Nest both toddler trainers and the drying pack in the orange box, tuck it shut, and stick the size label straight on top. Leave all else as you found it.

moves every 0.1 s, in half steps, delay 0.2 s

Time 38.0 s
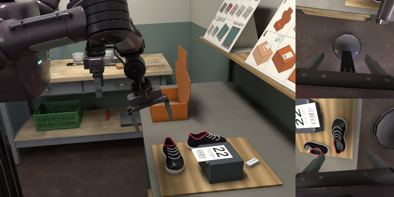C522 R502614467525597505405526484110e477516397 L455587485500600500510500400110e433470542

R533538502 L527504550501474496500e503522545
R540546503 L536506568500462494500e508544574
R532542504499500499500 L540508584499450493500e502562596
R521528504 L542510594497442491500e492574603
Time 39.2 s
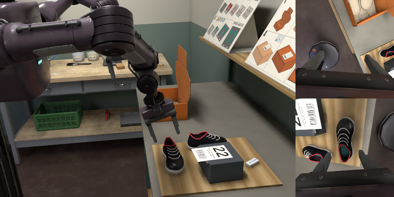C522 R512626467526597504405526484074e479523401 L475591537515599501592487463110e416504586

L498486558497472494500
L497488537499484496500
L497492517501492499500
hold
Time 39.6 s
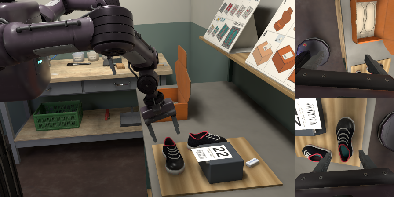C522 R512626467526597503405526484074e479523401 L475589553519598501598481491110e403515592

hold
L499498496500500500500
L497498497
hold
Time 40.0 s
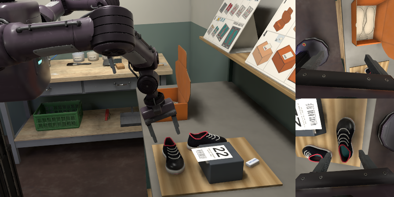C522 R512627467526597504405526484074e479523401 L475588554519598502598481493110e401516593

L496496499
L494494497
hold
hold
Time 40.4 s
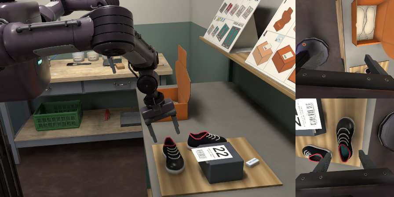C522 R512626467526597503405526484074e479523401 L475588554519598502598481493110e401516593

hold
R500512500
R503528500503500500500
R507544499e503526511
R510552499e503528520
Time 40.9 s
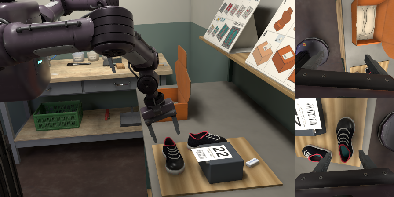C522 R512628467526597504405526484074e479524402 L475588554519598502598481493110e401516593

R507548499
R504538499
R504528499 L497498497
R501520499500498500460
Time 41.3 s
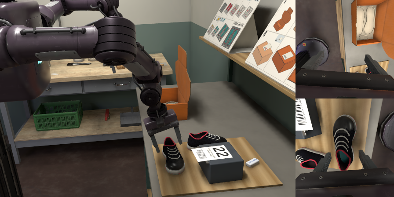C522 R514638468525597504405526484074e480530404 L475588554519598502598481493110e401516593

R501510499500498500460
R499504499500500500460
R499500499500500500460
R499500499500500500460
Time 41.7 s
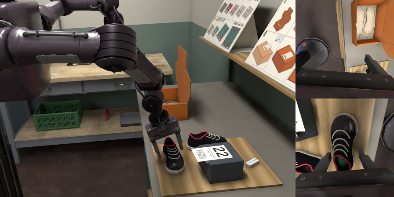C522 R515643468525597505405526483069e480533406 L475588554519598502598481493110e401516593

R499500499501500499490
R499500499501500499490
R499500499500500500490
hold
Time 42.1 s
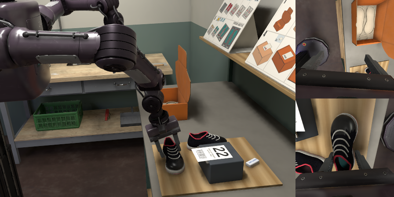C522 R515644468526597505405526484054e480533406 L475588554519598502598481493110e401516593

hold
hold
hold
R497478497
R493454496
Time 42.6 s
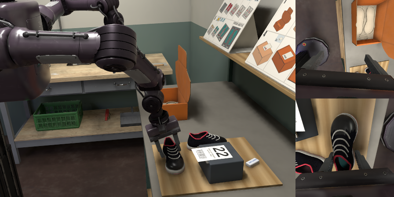C522 R515644468526597505405526483054e480533406 L475588554519598502598481493110e401516593

R484426496e499454484
R476404496e496442479
R470396496e493442479
R470402496e490444479
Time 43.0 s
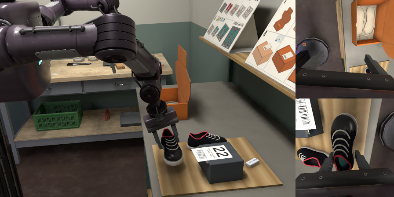C522 R513632468526596505405526484054e480527403 L475588554519598502598481493110e401516593

R479426496
R486450497
R493476499
hold
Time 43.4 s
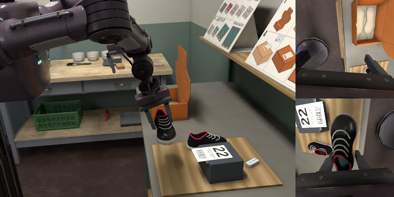C522 R508613467526596505405526484054e478516398 L475588554519598502598481493110e401516593

R499498499
hold
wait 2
R499498496
hold
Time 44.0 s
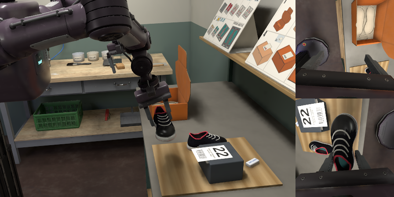C522 R508611467526597505405526483054e477514397 L475588554519598502598481493110e401516593

R499498496
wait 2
R497498497 B500500501
B503502507
B508504519
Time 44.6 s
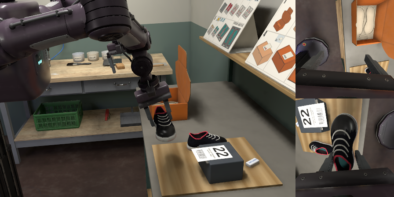C522 R508611467526597505405526484054e477514397 L475588554519598502598481493110e401516593

B513508532
B518511544
B522514554
B525515563
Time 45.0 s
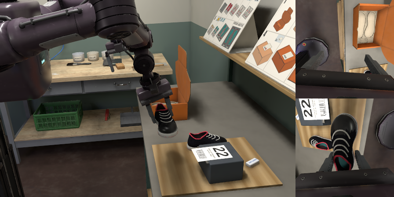C522 R510611475526596506406526478054e484514405 L472587560519598503598481498110e397516596

B527517569
B528518572
B528519572
B527518570
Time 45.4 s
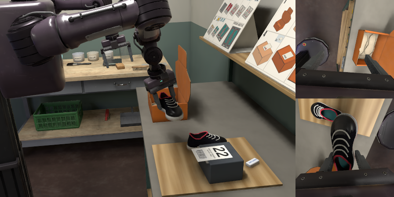C522 R515612508524597511412526461054e502514433 L462588585518598506597481517110e381516605

B526516566
B523514559
B520512550
B516510539
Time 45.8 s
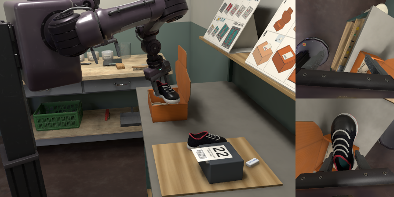C522 R513611546521597515422526443054e517514469 L444588609516598510591481537110e361517610

B510507527
B505503513
hold
hold
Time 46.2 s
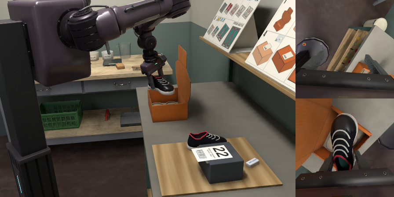C522 R508611567519597518430526433054e521514491 L432588621515598512585481549110e349516612

hold
hold
hold
hold
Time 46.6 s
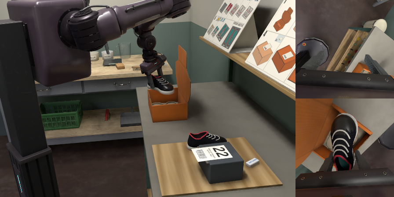C522 R508611567519596518430526433054e522514492 L432587621515598512585481549110e348516612

hold
hold
R501498496
R507502507500508500500
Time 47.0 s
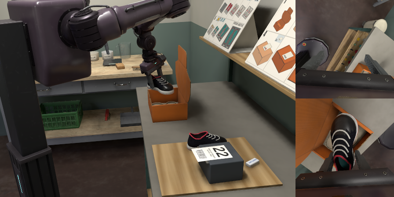C522 R507611568519597518431526433054e521514493 L431588622515598512585481549110e348516612

R515508518499516501500
R522510528499528501500
R531512534500540500500 L499500499
R535514538500548500500
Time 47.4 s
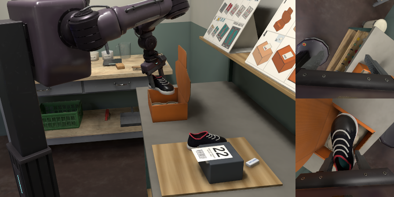C522 R509612570519597517426525437054e520515495 L432588621515598512585481549110e348516612

R538512541500554500500
R535510541501550499500
R529510536501542499500
R522512523501530499500
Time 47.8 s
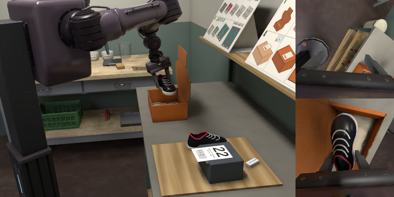C522 R517616579523597508409524467054e515521506 L432588621515598512585481549110e348516612

R515512513500520497500
R507506504500510497500
R501500499501502499500
R499498496
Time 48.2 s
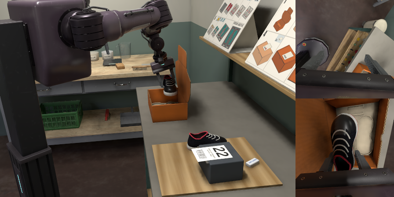C522 R523619586525597502404525491054e508527514 L431588622515598512585481549110e348516612

hold
hold
hold
R509510497
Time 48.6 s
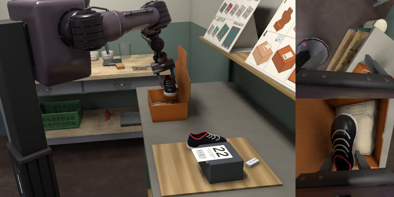C522 R523619586526597502404526492054e507527515 L432588621515598512585481549110e348516612

R520526497
R520544497
R513556499e482534515
R506564497
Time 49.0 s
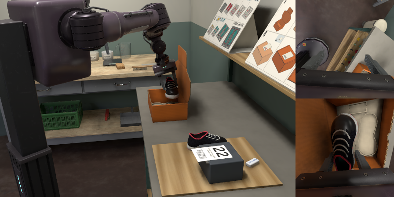C522 R525624586526597502404526492054e507529515 L431588621515598512585481549110e348516612

R501562496
R499550496
R499532496
R499514496
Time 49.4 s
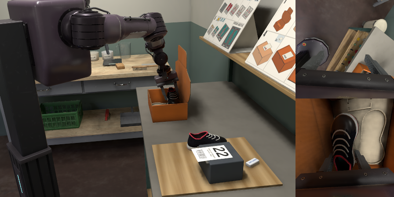C522 R527638587526597502404526492054e504537518 L431588621515598512585481549110e348516612

R499502496
hold
hold
R500500494
R500502494
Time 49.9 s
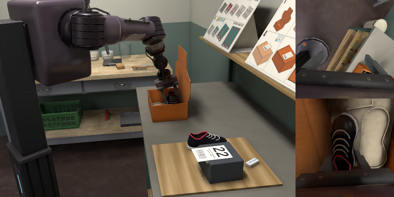C522 R527641587526597502404526492054e502541518 L432588621515598512585481549110e348516612

R500506494499498499500
R497508494
R497508494500500500500
R500508494
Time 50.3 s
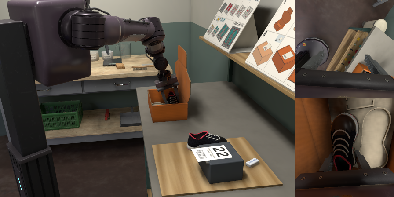C522 R527643586526596502404526491054e502541519 L432588621515598512585481549110e348516612

hold
R499500496
hold
hold
R499500496500500500510
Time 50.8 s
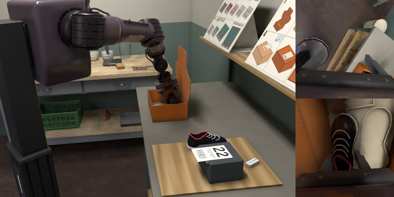C522 R527644586526597502404526492054e501543519 L431588621515598512585481549110e348516612

R499500496500500500507
hold
hold
hold
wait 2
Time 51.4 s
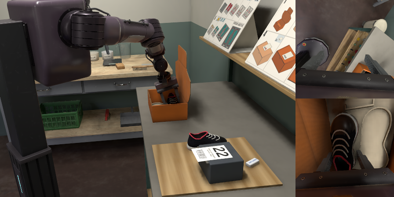C522 R527644586526597502404526492061e501543519 L432588621515598512585481549110e348516612

hold
hold
R497484494
R494468494
R490452496
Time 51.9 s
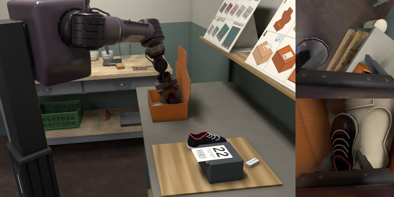C522 R526644586526597502404526492061e501543519 L431588621515598512585481549110e348516612

R486438494
R483426480499496501500e524448485
R479422462497490503503e536438468
R478440429496478504500
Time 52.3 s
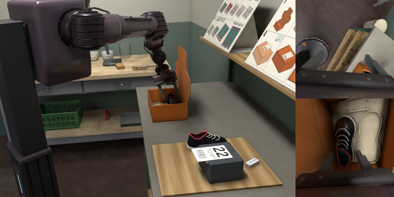C522 R524632586526597502404526491061e505536517 L432588621515598512585481549110e348516612

R479462397494468506505
R485480380491462506500
R490488375491460506500
R497498374491456508500e542476397
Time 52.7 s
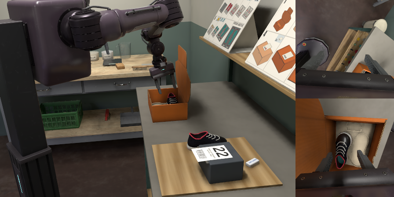C522 R520621569523597503407523472066e517524503 L431588621515598512585481549110e348516612

R504502376491452508504e535480387
R512506376493450507500e526486379
R521506376494448508500e515490376
R529508379494446508500e507512364
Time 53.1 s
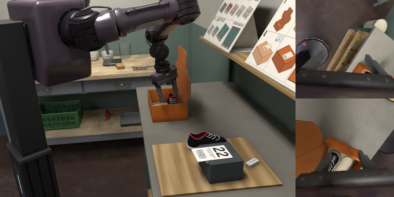C522 R520620542517598505422516440070e527518478 L431588621515598512585481549110e348517612

R536508383496446507504e494524363
R543508384497448506500e480534366
R550504389499448504500e467532375
R554506393499450504500e460530391
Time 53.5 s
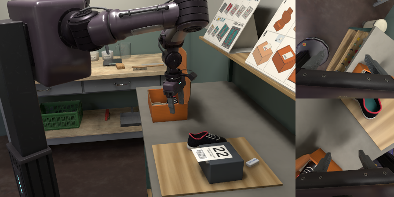C522 R528622515509599507451510413074e529520448 L432588621515598512585481549110e348517612

R556508400499454504500e460530413
R551510413500462503500e465520439
R544514431501470501500
R534512452500478500500
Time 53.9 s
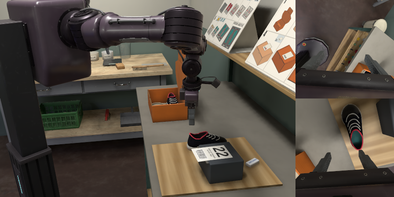C522 R540624492502600508485509402074e520527422 L432588621515598512585481549110e348516612

R520512469499486501500
R510506485
hold
hold
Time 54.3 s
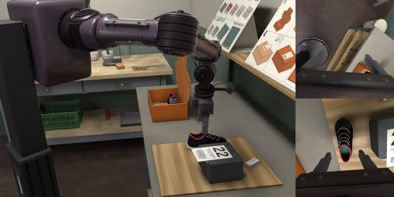C522 R547627483499600509499509400074e516529416 L432588621515598512585481549110e349516612

hold
hold
hold
R496498501
hold
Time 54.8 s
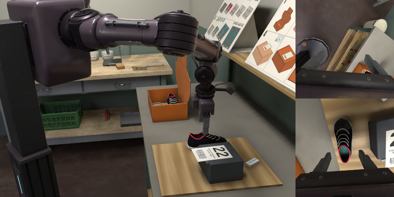C522 R547627483500600509499509400074e516529416 L432588621515598512585481549110e348516612

hold
hold
R497514500
R497530500500498497500
R497544500
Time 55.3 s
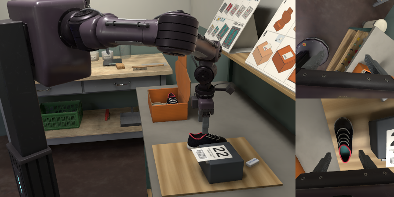C522 R547627483500600509499509400074e516529416 L432588621515598512585481549110e348516612

R497550503
R499546501
R499538501
R499528501
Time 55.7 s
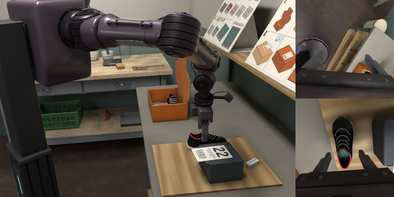C522 R547636483500600509500509400074e518530419 L432588621515598512585481549110e348516612

R499520501500500500460
R499512499500500500460
R497504500500500500460
hold
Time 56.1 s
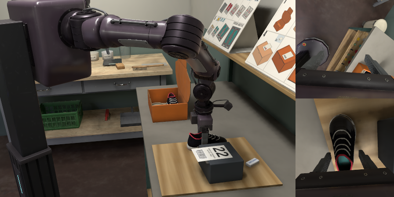C522 R547643484500600508500508400074e520532422 L432588621515598512585481549110e348516612

hold
hold
hold
hold
hold
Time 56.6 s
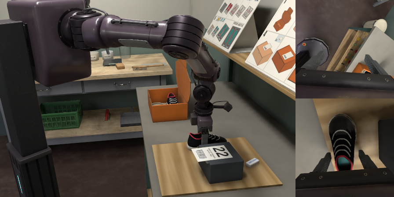C522 R547644484500600508500508400074e520532422 L432588621515598512585481549110e348516612

R499500499500500500460
R499500499500500500490
R499500499500500500490
R499500499500500500490
hold
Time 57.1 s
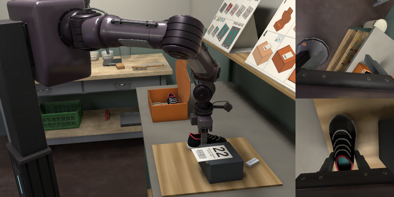C522 R547644484500600509500509400052e520532422 L432588621515598512585481549110e348516612

R493492501500496500500
R484480504500490500500
R469464514499482499500
R450454524499474499500
R435446542499466499500
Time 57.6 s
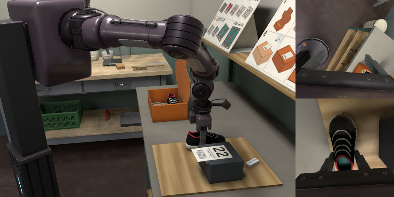C522 R545641485500600509505509401052e520531421 L432588621515598512585481549110e348516612

R425442560497456500500
R420444576497448500500
R423450587497444500500
R431456599497442500500e542470602
